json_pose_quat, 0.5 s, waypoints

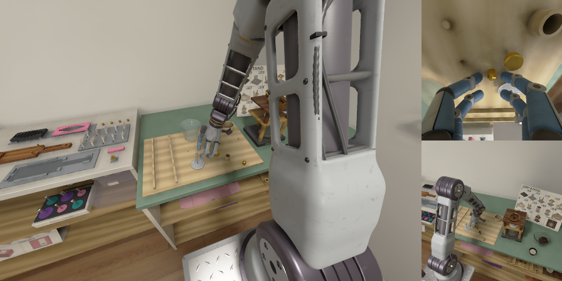R 748 54 836, 1 35 -94, -100 1 0, 31, tips 18 -23 146, 18 23 146, -18 24 147, -18 -23 147. Head -18 43. Camera 315 164 1313, 70 -23 -68, -31 -95 0
{"arm": {"position": [0.748, 0.054, 0.836], "rotation": [0.126, -0.694, 0.698, 0.123], "gripper": 0.031, "thumb": [0.018, -0.023, 0.146], "index": [0.018, 0.023, 0.146], "middle": [-0.018, 0.024, 0.147], "ring": [-0.018, -0.023, 0.147]}, "head": [-0.317, 0.745]}

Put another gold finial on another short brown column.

{"arm": {"position": [0.748, 0.054, 0.835], "gripper": 0.008, "thumb": [0.018, -0.010, 0.147], "index": [0.018, 0.010, 0.147], "middle": [-0.018, 0.011, 0.147], "ring": [-0.018, -0.015, 0.147]}, "head": [-0.319, 0.744]}
